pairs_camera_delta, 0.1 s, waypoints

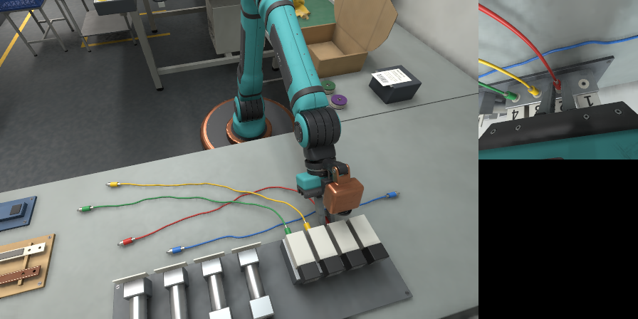R 213 143 605, 18 96 24, 97 -21 12, 13. Camera 625, -3 -60 -80

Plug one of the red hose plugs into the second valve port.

position x=+2 y=+7 z=-6 rotation rx=-0.8 ry=+0.3 rz=+0.1 grip=-12
